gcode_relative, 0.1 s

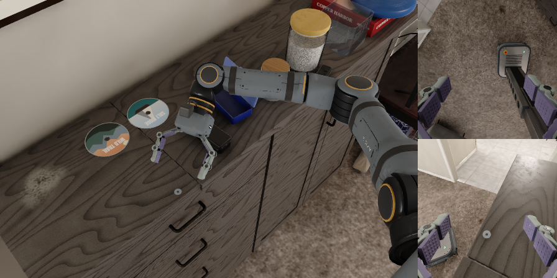R 492 -402 83, 32 79 -52, 93 -38 0, 106. L 402 337 206, 0 0 -100, 0 -100 0, 106. Camera 395 126 846, 3 -63 -77, -100 -3 -1

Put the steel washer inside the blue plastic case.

T1 G91 G1 X0.1 Y-0.1 Z-6.4 A0.0 B0.0 C0.2 S65.9
